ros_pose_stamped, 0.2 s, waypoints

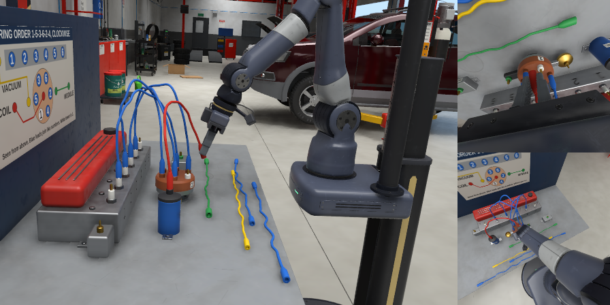R 452 73 972, 36 -1 -93, -1 100 -1, 14. Base. Camera 456 1227 1293, -6 -96 -27, -100 5 6
pose: {position: {x: 0.4519, y: 0.0727, z: 0.9721}, orientation: {x: -0.003, y: 0.983, z: -0.004, w: 0.183}}
gripper: {position: 0.0135}
base: {forward: 0.0000, left: 0.0000, turn_left: 0.000}

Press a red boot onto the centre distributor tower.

pose: {position: {x: 0.4678, y: 0.0809, z: 0.9802}, orientation: {x: 0.085, y: 0.967, z: -0.028, w: 0.239}}
gripper: {position: 0.0003}
base: {forward: 0.0001, left: 0.0000, turn_left: 0.000}
